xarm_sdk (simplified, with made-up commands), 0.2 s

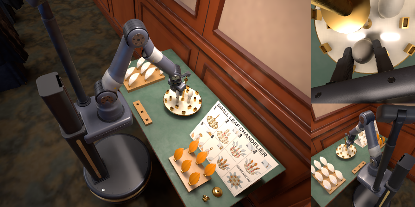R 503 -59 135, 28 8 -96, 26 -97 0, 34. Base. Camera -55 -752 1096, 31 55 -78, 88 -48 1
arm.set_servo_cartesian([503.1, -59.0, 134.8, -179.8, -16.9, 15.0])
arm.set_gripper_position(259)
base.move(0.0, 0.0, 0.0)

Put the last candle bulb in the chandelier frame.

arm.set_servo_cartesian([502.3, -58.1, 132.4, -179.5, -16.4, -2.1])
arm.set_gripper_position(152)
base.move(0.0, -0.1, 0.0)
